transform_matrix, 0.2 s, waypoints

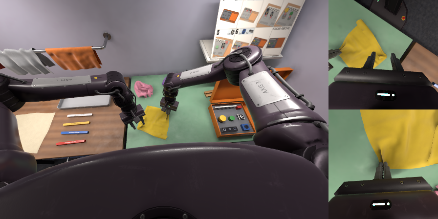R 459 -68 14, -13 7 -99, 44 90 0, 2. L 347 116 125, -22 -10 -97, -42 91 0, 44. Base. Head -6 62. Camera 120 -6 709, 47 -5 -88, -10 -99 0
right matrix: -0.887 0.441 -0.134 0.459 0.436 0.897 0.066 -0.068 0.150 0.000 -0.989 0.014; gripper: 0.002
left matrix: -0.882 -0.418 -0.218 0.347 -0.405 0.908 -0.104 0.116 0.242 -0.003 -0.970 0.125; gripper: 0.044
base: 0.000 0.000 0.000
head: -0.101 1.079

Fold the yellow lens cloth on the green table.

right matrix: -0.887 0.442 -0.137 0.458 0.437 0.897 0.064 -0.068 0.151 -0.003 -0.988 0.012; gripper: 0.000
left matrix: -0.882 -0.418 -0.219 0.347 -0.405 0.908 -0.104 0.116 0.242 -0.003 -0.970 0.125
